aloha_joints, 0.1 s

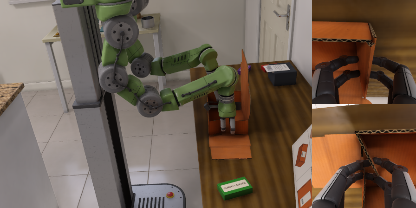R joints -14 -18 47 76 134 130 60, 435 -104 18, 2 2 -100, 5 100 2, 0, tips 17 13 135, 18 27 143, -18 6 136, -18 -7 137. L joints -13 -27 42 92 143 108 65, 452 125 30, 31 -2 -95, 5 100 0, 17, tips 18 15 128, 18 -19 129, -18 -16 129, -18 15 128. Torso joints 731. Base. Camera 295 -1319 849, -10 87 -49, 99 6 -11
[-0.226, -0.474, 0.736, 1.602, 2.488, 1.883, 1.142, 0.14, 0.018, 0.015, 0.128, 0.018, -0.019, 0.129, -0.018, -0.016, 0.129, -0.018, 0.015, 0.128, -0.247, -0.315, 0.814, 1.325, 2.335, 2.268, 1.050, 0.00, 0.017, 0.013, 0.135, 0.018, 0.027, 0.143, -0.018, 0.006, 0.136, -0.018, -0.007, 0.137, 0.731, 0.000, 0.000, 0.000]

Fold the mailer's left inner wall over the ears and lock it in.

[-0.226, -0.465, 0.722, 1.590, 2.497, 1.862, 1.150, 0.00, 0.018, 0.002, 0.120, 0.018, 0.004, 0.114, -0.018, 0.012, 0.110, -0.018, -0.010, 0.111, -0.258, -0.296, 0.770, 1.299, 2.345, 2.227, 1.089, 0.00, 0.018, 0.027, 0.123, 0.018, 0.000, 0.136, -0.018, -0.009, 0.129, -0.018, 0.009, 0.130, 0.729, 0.000, 0.000, 0.000]
